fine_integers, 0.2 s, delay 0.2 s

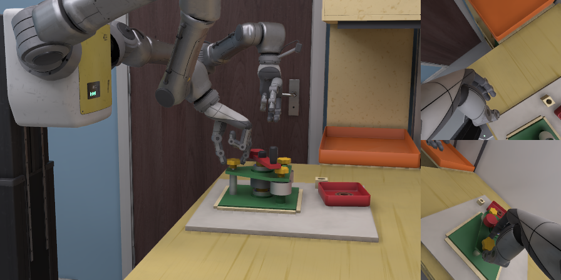R 478 -11 111, 2 0 -100, 97 22 2, 18, tips 15 26 134, 16 71 135, 7 48 67, -12 46 60. L 547 289 188, 0 -71 -71, 0 -71 71, 30, tips 15 -27 135, 26 -74 136, 7 -74 135, -11 -43 71. Base. Camera 675 -1395 411, -18 97 -18, 98 18 0
47784,-1146,11143,19485,24491,238,1755,1454,2602,13401,1600,7116,13543,688,4837,6745,-1159,4632,6006,54722,28927,18808,23542,34,19,3029,1471,-2738,13452,2576,-7387,13557,703,-7387,13512,-1078,-4333,7090,0,0,0

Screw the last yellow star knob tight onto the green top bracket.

47687,-1194,11306,16760,26389,301,2557,1349,1969,13399,1599,8009,13504,688,4737,7146,-1159,4532,6306,54729,28953,18798,23542,36,16,3031,1471,-2771,13464,2574,-7393,13555,701,-7378,13545,-1080,-4388,7031,-11,-8,-1
